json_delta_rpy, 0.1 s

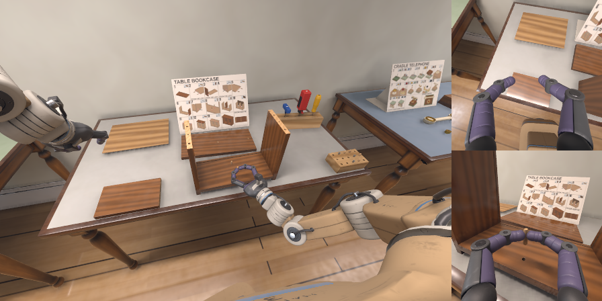R 505 -272 102, 99 17 -1, 17 -98 5, 2, tips 0 -11 130, 0 7 131. L 600 172 316, 64 5 -76, 8 -100 0, 40, tips 0 29 146, 0 -28 146. Base. Head -24 44. Camera 93 -35 660, 65 -29 -70, -41 -91 0

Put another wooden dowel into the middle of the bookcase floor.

{"right": {"position": {"x": 2.0, "y": 0.1, "z": -7.2}, "rotation": {"roll": 0.7, "pitch": -0.1, "yaw": -0.7}, "grip": 0.00}}
